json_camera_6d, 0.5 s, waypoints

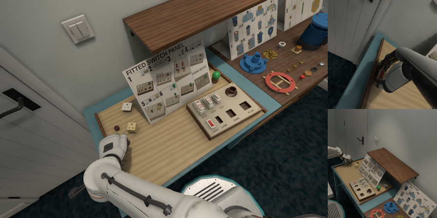R -202 213 665, 9 50 86, -40 -78 49, 41, tips 22 35 177, 34 98 178, 9 98 178, -14 57 85, -30 57 78. Base. Camera 701, -9 -51 -85
{"arm": {"position": [-0.202, 0.213, 0.665], "rotation": [-0.912, 0.390, -0.127, -0.400, -0.776, 0.488], "gripper": 0.041, "thumb": [0.022, 0.035, 0.177], "index": [0.034, 0.098, 0.178], "middle": [0.009, 0.098, 0.178], "ring": [-0.014, 0.057, 0.085], "little": [-0.030, 0.057, 0.078]}, "base": [0.000, 0.000, 0.000]}

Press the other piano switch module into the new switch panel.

{"arm": {"position": [-0.202, 0.184, 0.642], "rotation": [-0.912, 0.389, -0.128, -0.400, -0.776, 0.488], "gripper": 0.026, "thumb": [0.024, 0.069, 0.166], "index": [0.032, 0.081, 0.173], "middle": [0.008, 0.082, 0.172], "ring": [-0.014, 0.058, 0.081], "little": [-0.030, 0.059, 0.073]}, "base": [0.000, 0.000, 0.000]}
